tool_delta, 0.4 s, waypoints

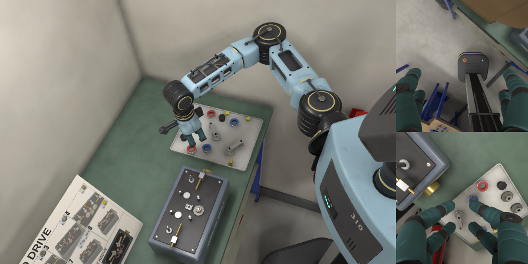R -108 946 639, 9 100 4, -47 1 88, 19, tips 19 -17 131, 19 18 131, -19 17 131, -19 -18 131. L 28 760 55, 0 100 0, -26 0 97, 112, tips 19 66 131, 19 -66 131, -19 -66 131, -19 66 131. Base. Camera 1978, -8 82 57, 100 10 0

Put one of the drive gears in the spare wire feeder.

R452642588499509503501t500501500i500500500m500500500r500500500 L500500500500500500500 B500500500
